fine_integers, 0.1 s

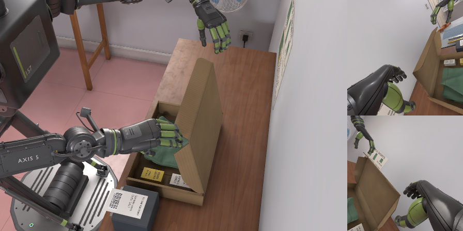R 568 -209 317, 46 32 -83, 69 47 56, 62, tips 15 8 125, 21 85 125, 4 85 125, -13 86 122, -27 88 109. L 611 230 314, 20 -20 -96, -68 68 -29, 66, tips 15 -6 124, 21 -87 125, 3 -87 125, -12 -88 122, -28 -90 109. Base. Camera 734 -757 1041, -17 66 -73, 97 25 0
56816,-20941,31729,12937,24520,7500,6163,1479,841,12457,2105,8496,12532,396,8514,12541,-1263,8570,12171,-2749,8840,10942,61130,23027,31419,-11455,27738,-4033,6552,1515,-632,12441,2118,-8689,12514,347,-8677,12498,-1244,-8771,12185,-2791,-8955,10913,0,0,0

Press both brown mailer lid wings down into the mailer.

57535,-21985,31723,12805,25089,6923,6348,1483,796,12456,2105,8594,12532,397,8574,12543,-1261,8631,12171,-2746,8887,10942,61109,23051,31450,-11454,27735,-4050,6521,1500,-694,12438,2113,-8634,12514,352,-8657,12501,-1240,-8707,12185,-2780,-8901,10916,-19,3,-1
